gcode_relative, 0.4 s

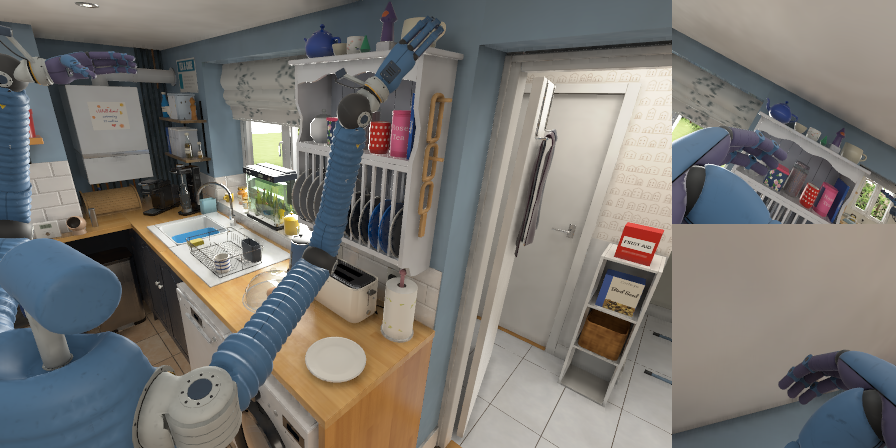R 477 -688 1062, 71 -57 41, -67 -39 63, 106, tips 15 -19 142, 23 102 143, 6 102 142, -11 103 137. L 457 78 994, -14 -98 -11, -94 17 -31, 116, tips 15 27 139, 23 -111 142, 6 -111 142, -11 -111 137. Camera -446 -518 935, 93 2 -36, 3 -100 2

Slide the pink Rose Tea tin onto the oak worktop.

T1 G91 G1 X17.0 Y22.2 Z12.4 A-15.2 B4.4 C-5.3 S106.0
T2 G91 G1 X-0.2 Y0.9 Z0.0
